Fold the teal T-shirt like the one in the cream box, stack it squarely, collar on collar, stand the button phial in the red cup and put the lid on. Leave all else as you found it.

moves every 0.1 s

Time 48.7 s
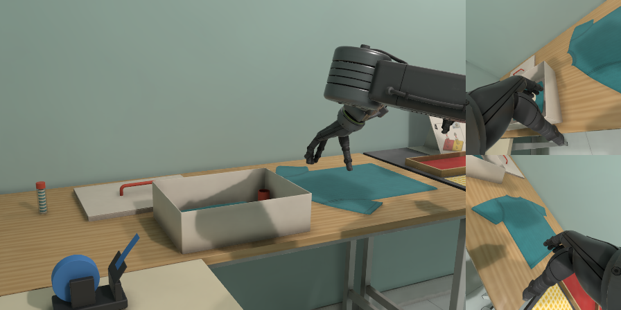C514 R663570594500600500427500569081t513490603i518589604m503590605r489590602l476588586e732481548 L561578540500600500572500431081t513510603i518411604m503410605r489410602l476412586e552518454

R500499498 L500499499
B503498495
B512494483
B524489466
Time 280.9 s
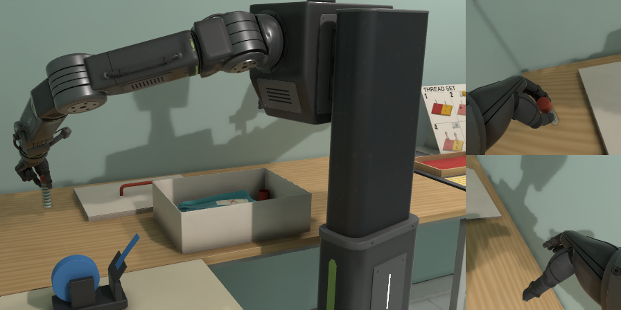C514 R532561649500600500426500567081t512489603i517585605m503589605r489591602l477588586e624504624 L379596556521594527578500438018t512478605i521449606m506447605r491465548l482465543e430523477

L503479501
L503478501
L504477501
L506478502
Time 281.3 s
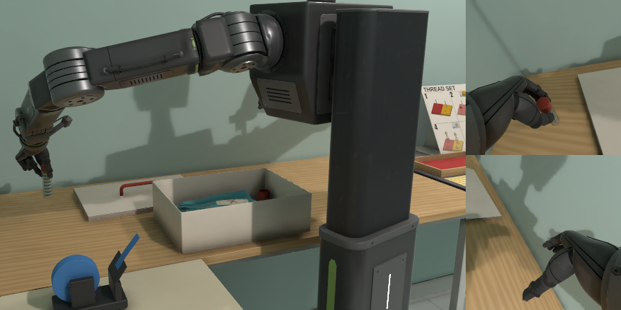C514 R532561649500600500426500567081t512489603i517585605m503589605r489591602l477588586e624504624 L380588557521594527579500438018t512478605i521449606m506447605r491465548l482465543e430520475

L507477502
L508478503
L509478504
L510479504
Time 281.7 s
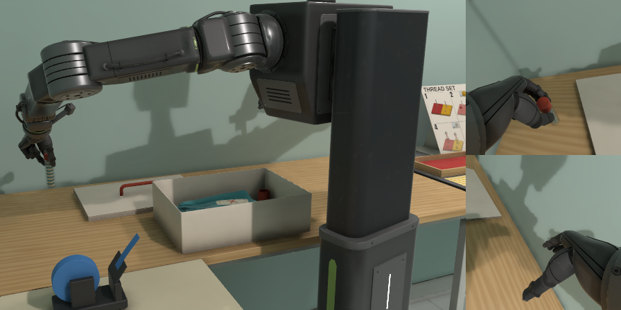C514 R532561649500600500426500567081t512489603i517585605m503589605r489591602l477588586e624504624 L382581558521594527579500438018t512478605i521449606m506447605r491465548l482465543e430517472

L511480504
L510481504
L510483504e499492499
L510484504
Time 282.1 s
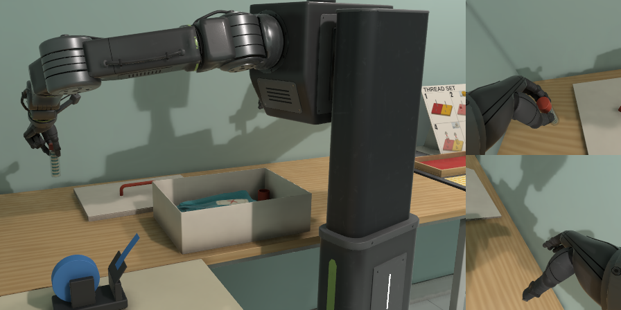C514 R532560649500600500426500567081t512489603i517585605m503589605r489591602l477588586e624504624 L385575560521594527579500438018t512478605i521449606m506447605r491465548l482465543e430514470

L509486504
L508489503
L506492502
Lt503489498i498507498r500499499
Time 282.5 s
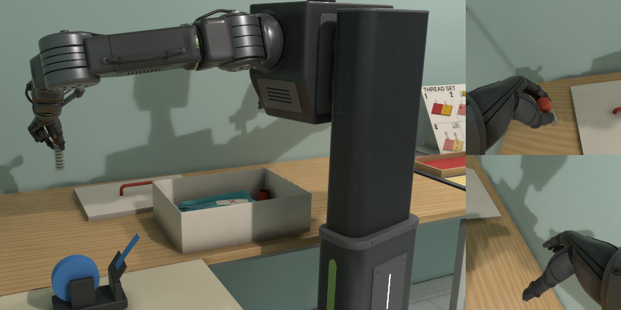C514 R532561649500600500426500567081t512489603i517585605m503589605r489591602l477588586e624504624 L387572561521594527578500438018t512478605i521449606m506447605r491465547l482465543e430513469

hold
hold
hold
L502500501
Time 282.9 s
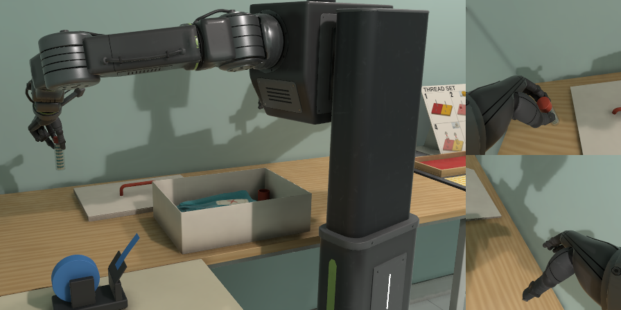C514 R532561649500600500426500567081t512489603i517585605m503589605r489591602l477588586e624504624 L387571561521594527578500438018t514478605i520449606m506447605r491464547l482465543e430513469

L507501506
L517502515
L531503526500501500500t500489497m499504499e496501515
L546505537500502500500e495501521
